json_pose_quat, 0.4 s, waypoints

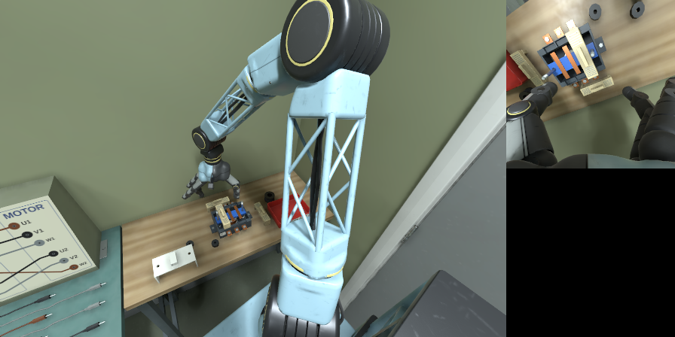R 566 -83 992, 0 0 -100, 62 78 0, 120, tips 0 -73 176, 30 125 157, 0 70 178, -30 124 157. Camera 7 154 1648, 61 -44 -66, -59 -81 0
{"arm": {"position": [0.566, -0.083, 0.992], "rotation": [0.001, 0.331, 0.944, 0.000], "gripper": 0.120, "thumb": [0.000, -0.073, 0.176], "index": [0.030, 0.125, 0.157], "middle": [0.000, 0.070, 0.178], "ring": [-0.030, 0.124, 0.157]}}

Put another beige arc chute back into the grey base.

{"arm": {"position": [0.618, -0.096, 0.929], "rotation": [0.000, 0.097, 0.995, -0.001], "index": [0.030, 0.124, 0.157], "middle": [0.000, 0.070, 0.177], "ring": [-0.030, 0.124, 0.158]}}
